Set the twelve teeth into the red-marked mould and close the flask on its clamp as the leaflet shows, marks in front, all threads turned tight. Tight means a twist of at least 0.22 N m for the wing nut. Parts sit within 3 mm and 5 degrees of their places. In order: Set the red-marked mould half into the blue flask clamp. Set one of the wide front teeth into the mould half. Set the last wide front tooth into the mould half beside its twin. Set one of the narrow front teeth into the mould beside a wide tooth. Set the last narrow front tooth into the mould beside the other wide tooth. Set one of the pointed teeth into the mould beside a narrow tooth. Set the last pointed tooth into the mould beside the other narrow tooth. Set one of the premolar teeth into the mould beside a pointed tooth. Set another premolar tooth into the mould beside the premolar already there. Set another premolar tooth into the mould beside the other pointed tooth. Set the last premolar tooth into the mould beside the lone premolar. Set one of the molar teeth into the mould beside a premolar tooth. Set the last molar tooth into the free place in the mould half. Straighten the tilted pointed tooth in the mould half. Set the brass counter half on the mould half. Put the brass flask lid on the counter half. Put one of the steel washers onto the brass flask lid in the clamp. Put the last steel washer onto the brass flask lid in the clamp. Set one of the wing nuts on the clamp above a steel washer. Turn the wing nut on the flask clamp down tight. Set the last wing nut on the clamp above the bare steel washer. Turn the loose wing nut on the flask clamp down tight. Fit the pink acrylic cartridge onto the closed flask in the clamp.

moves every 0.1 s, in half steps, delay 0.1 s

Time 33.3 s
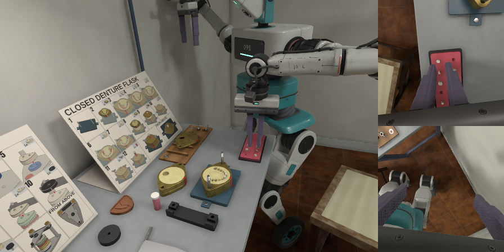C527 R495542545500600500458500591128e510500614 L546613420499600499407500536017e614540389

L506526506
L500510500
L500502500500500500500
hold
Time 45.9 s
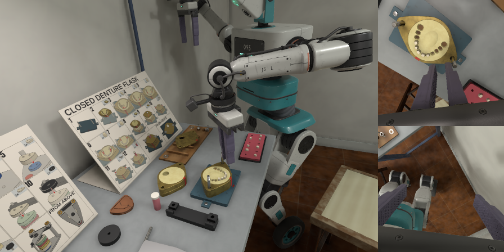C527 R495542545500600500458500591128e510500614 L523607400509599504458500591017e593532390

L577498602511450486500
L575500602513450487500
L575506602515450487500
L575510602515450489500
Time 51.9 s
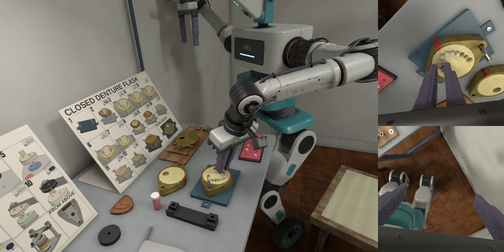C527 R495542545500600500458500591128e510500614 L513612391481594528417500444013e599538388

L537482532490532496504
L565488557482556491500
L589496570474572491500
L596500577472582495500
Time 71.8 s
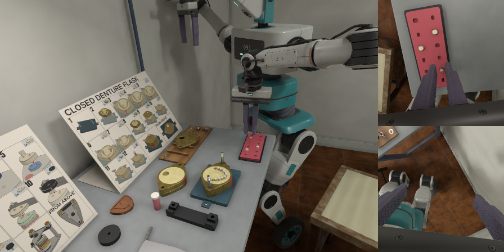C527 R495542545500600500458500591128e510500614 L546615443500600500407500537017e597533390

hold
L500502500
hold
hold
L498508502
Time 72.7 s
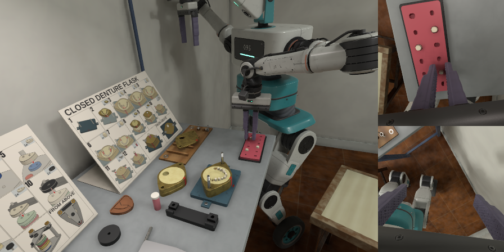C527 R495542545500600500458500591128e510500614 L546620443500600500407500537017e596535389

hold
hold
L502498500
L500486500
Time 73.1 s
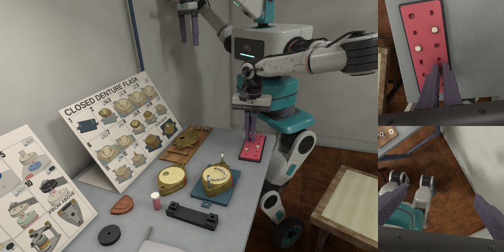C527 R495542545500600500458500591128e510500614 L546620443499600500407499537008e596535389

L498468498500502500500
L491446488500508500500
L481430475500516498500e516474505
L466428450498532498500
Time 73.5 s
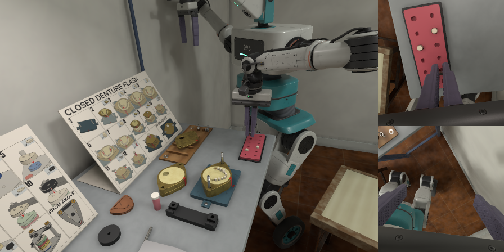C527 R495542545500600500458500591128e510500614 L545611441499600500409499542008e600531390

L449438427498548500500
L440456413500556500500
L436472407500562500500
L435486403498564500500e478498501
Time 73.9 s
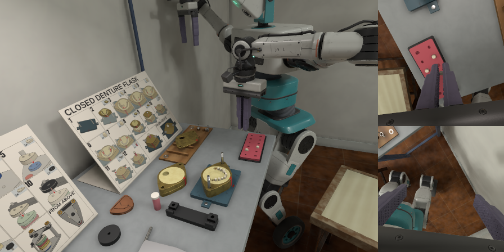C527 R495542545500600500458500591128e510500614 L534598425500600501430499571008e600531390

L433496401496564502500e468494504
L431504403498564502500
L431510403498566502500
L433516401498566502500
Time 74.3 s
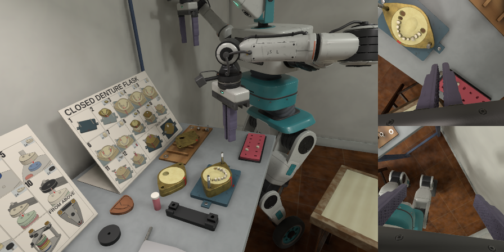C527 R495542545500600500458500591128e510500614 L519597403501600502472499596008e591531391

L435526405496562502500
L444540419496552502500
L457550440496540502500e455516510
L476548465498524502500
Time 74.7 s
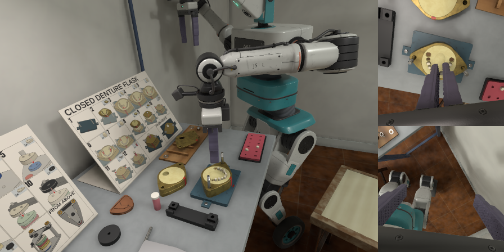C527 R495542545500600500458500591128e510500614 L506604385501600501514499599008e579535393

L489538485498510502500
L496522496
L500508500
hold
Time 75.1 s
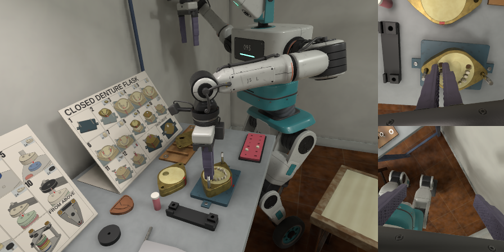C527 R495542545500600500458500591128e510500614 L503610381500600500522500598008e578537393

hold
L500506502
L498510502
L498512502
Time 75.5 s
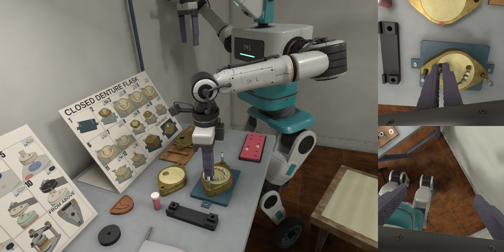C527 R495542545500600500458500591128e510500614 L503612382500600500521500598008e577537393

L500510502
L500506500
hold
hold
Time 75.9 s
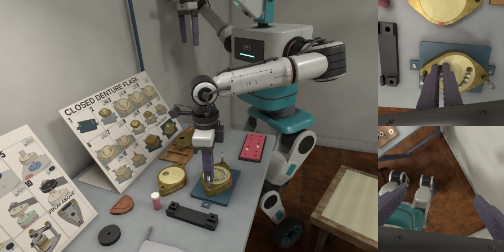C527 R495542545500600500458500591128e510500614 L503613382500600500521500598008e577538393

L500502500500500500510
L500502500500500500505
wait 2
L500498500
L502482500
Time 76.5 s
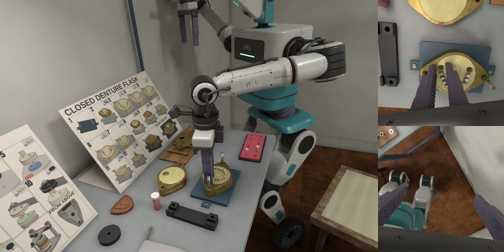C527 R495542545500600500458500591128e510500614 L503613382500600500521500598013e577538393

L506464506500494500504
L523450529500472500500
L543444554500450500500
L563456573500430500500e567474489
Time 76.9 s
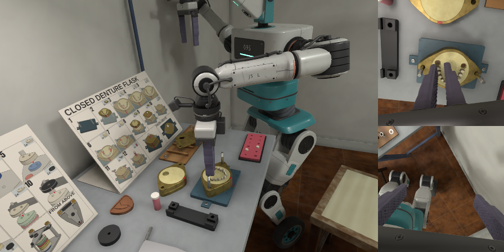C527 R495542545500600500458500591128e510500614 L507605386500600500507500600017e584534392

L574476588500416500500e571484489
L578492594502410500500e567494491
L579502596502410498500e556498495
L578518594502412498500
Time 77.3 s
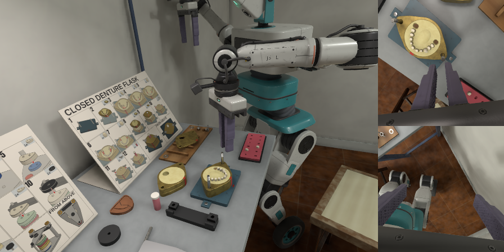C527 R495542545500600500458500591128e510500614 L523600405499600499447500585017e599532390

L574536590502416498500
L559556571504434498500
L540570548502454498500
L521562525502476498500
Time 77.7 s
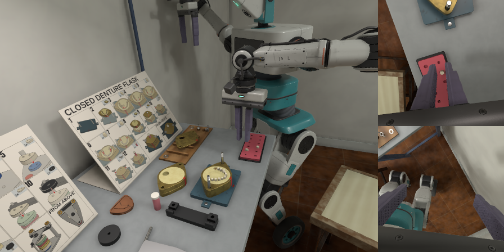C527 R495542545500600500458500591128e510500614 L538611423500600499409500541017e604536389

L508542508502492500500
L502522502
hold
hold
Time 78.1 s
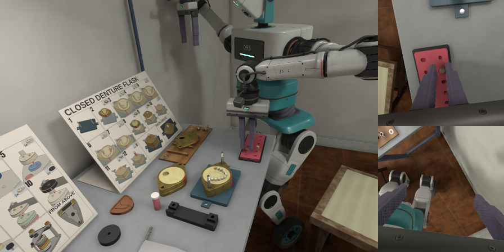C527 R495542545500600500458500591128e510500614 L539617424500600500407500537017e604538388

hold
L498506500
L498514500
L498514500e496496500
L500510500500500500483
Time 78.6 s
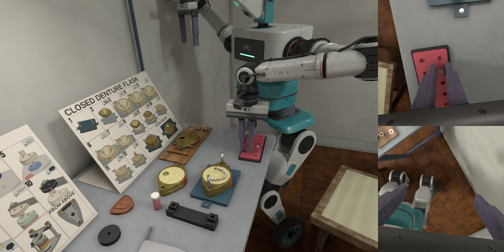C527 R495542545500600500458500591128e510500614 L539619424500600500407500537017e603538388

L500506500
hold
hold
L500498500
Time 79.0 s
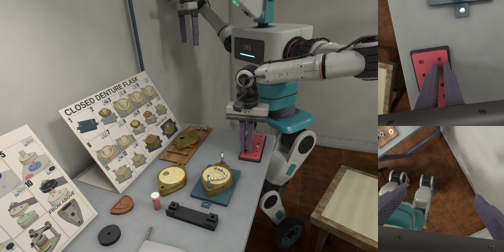C527 R495542545500600500458500591128e510500614 L539620424500600500407500537010e603538388

L500486500
L498470498500502500500
L494448494500508500500
L485430483500516500500
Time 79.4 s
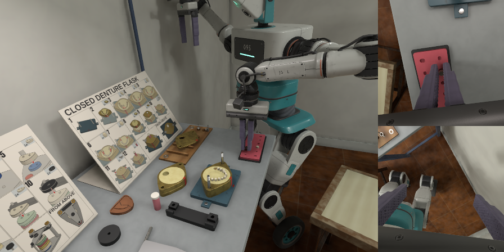C527 R495542545500600500458500591128e510500614 L538613424500600500408500540010e604536388

L468426462500538500500
L449432443500560498500
L435452429500576498500e462476506
L428472420498586500500e454480508
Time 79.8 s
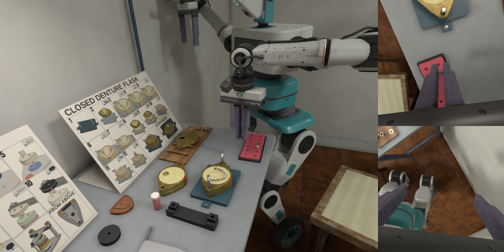C527 R495542545500600500458500591128e510500614 L530600414500600501427500568010e599532390

L424488416498590502500e448492507
L424502414498590502500e440504507
L424516414498590502500e433506511
L426528418498586502500
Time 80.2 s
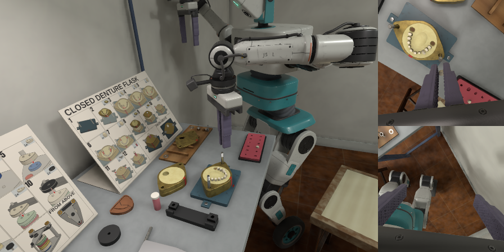C527 R495542545500600500458500591128e510500614 L513598396501600501486499599010e586531392

L439542433498570504500
L458554452496552504500
L477550473496530502500
L492538490
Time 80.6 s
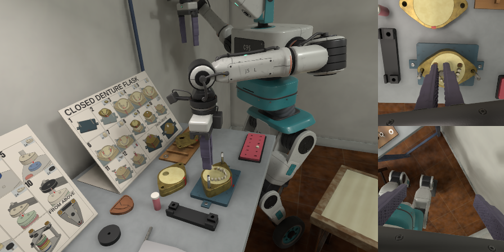C527 R495542545500600500458500591128e510500614 L502607384500600501532499595010e575537394

L498520496
hold
hold
hold
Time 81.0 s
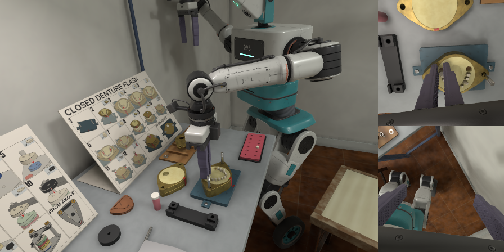C527 R495542545500600500458500591128e510500614 L501610383500600500534500594010e575538394

L500506502
L500512502
L500512502
L500510500
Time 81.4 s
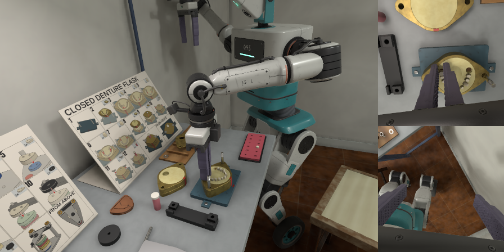C527 R495542545500600500458500591128e510500614 L501612383500600500534500594010e575538394

hold
L500502500
hold
hold
L500502500500500500510
L500502500500500500505
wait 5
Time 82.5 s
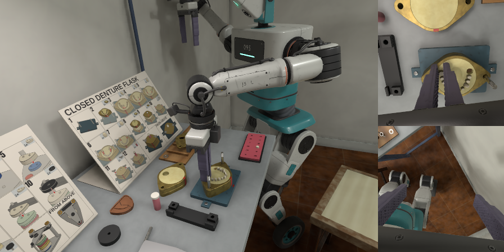C527 R495542545500600500458500591128e510500614 L501613383500600500534500594013e575539394

hold
L500490500
L502472502500498500500
L515458515500486498500e518476499
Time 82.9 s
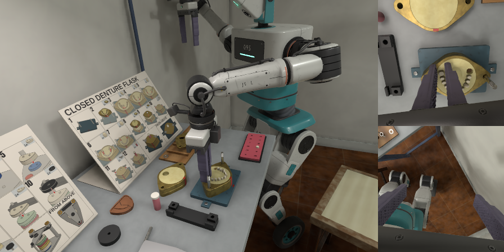C527 R495542545500600500458500591128e510500614 L501612383500600500534500594015e575538394

L538448536500466496500e532464496
L561452557498446492503
L579466572500432490500
L588482582502424490500
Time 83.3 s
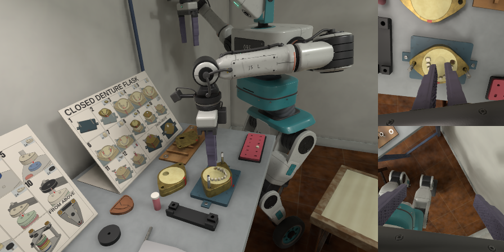C527 R495542545500600500458500591128e510500614 L511601392504600499504500600015e586532392

L590490586505422488500
L590498586505422488500e556498493
L590504588507420488500e560504493
L588514588508420490500e564518493
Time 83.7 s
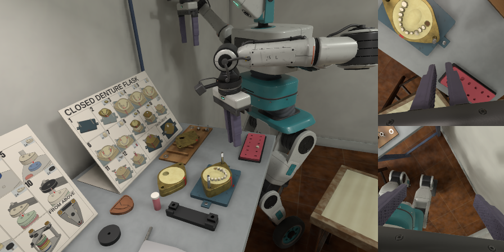C527 R495542545500600500458500591128e510500614 L531600411509599505447500585018e599532389

L584528586510424490500e568530493
L572544576510434492500e560534497
L553560555508450494500e548534498
L532562534506468496500e534528498
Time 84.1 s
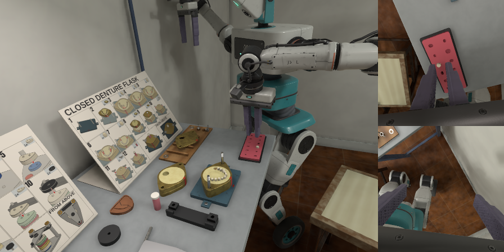C527 R495542545500600500458500591128e510500614 L549609429508598517410500543018e612539389

L515548517504486498500
L504530504
hold
L500502500
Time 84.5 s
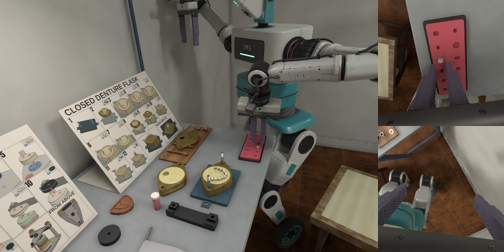C527 R495542545500600500458500591128e510500614 L551616431508598519407500537018e614541388

hold
L500500500
L500506500
L498518500
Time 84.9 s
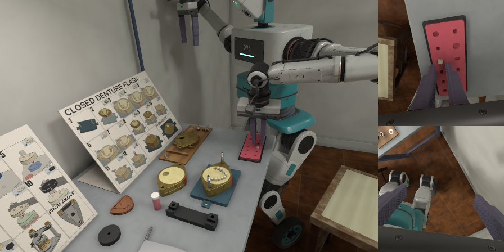C527 R495542545500600500458500591128e510500614 L551617431508598519407500537018e614541388

L498518500500500500482
L500508498
L500502498
hold
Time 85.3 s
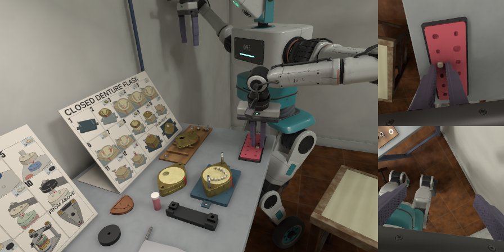C527 R495542545500600500458500591128e510500614 L551619431508598519407500537010e614542388

hold
hold
L500492500
L500478500
L498456500
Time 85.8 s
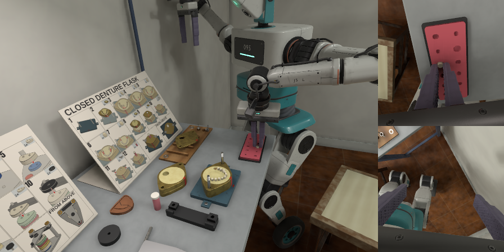C527 R495542545500600500458500591128e510500614 L551618431508598519407500537010e614542388

L496432498500496500500
L488414491500488500500
L477400483500478500500
L459406468500462498500e486464503
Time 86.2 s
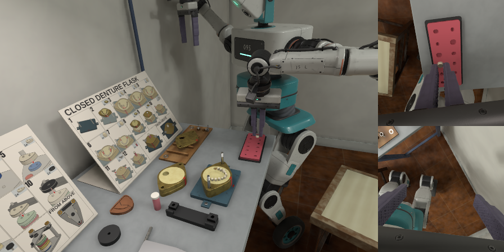C527 R495542545500600500458500591128e510500614 L548599429505598519404499528010e614538389

L436428451502442498500e476462505
L419456436500426500500
L409482428498416500500
L406498421498412502500
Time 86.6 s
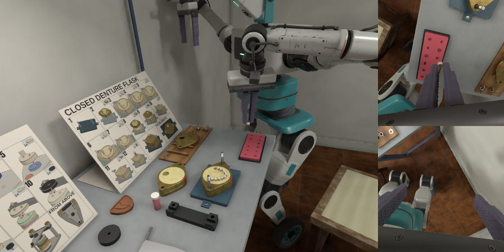C527 R495542545500600500458500591128e510500614 L531588416496598521403501476010e608531390

L406506421498410502500
L411524426498414502500e456486504
L421552432498424502500e454492504
L440574447498444502500
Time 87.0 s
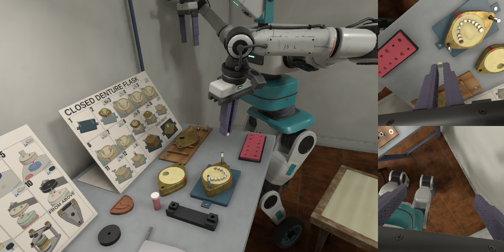C527 R495542545500600500458500591128e510500614 L514591402486598515432501427010e597529391

L465586468498466502500
L485576485498484502500
L494556496
L498532500
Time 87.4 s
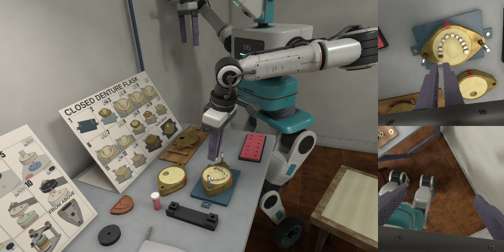C527 R495542545500600500458500591128e510500614 L507607396482598510450500413010e593533390

L500514500
hold
L502500500
hold
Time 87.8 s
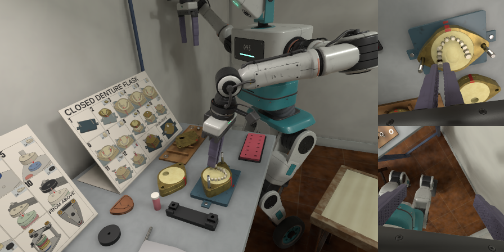C527 R495542545500600500458500591128e510500614 L507610396482598510450500414010e594534390

L500502500
L500508500
L500512500
L500512500
L500508500
